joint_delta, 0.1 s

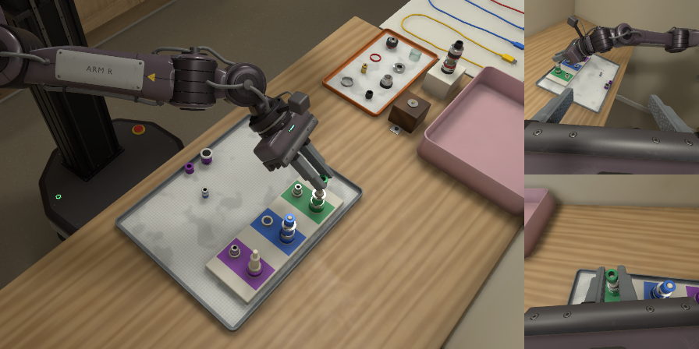R joints 51 14 -52 61 -16 -45 -118, 770 -68 114, 77 8 -64, 10 -100 0, 17. L joints 70 64 -59 90 -65 44 -124, 535 185 316, 7 -89 -45, -96 -18 21, 110. Torso joints 812. Camera 952 -529 790, -32 49 -81, 81 59 4

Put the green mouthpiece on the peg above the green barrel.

R499500498498502502500496
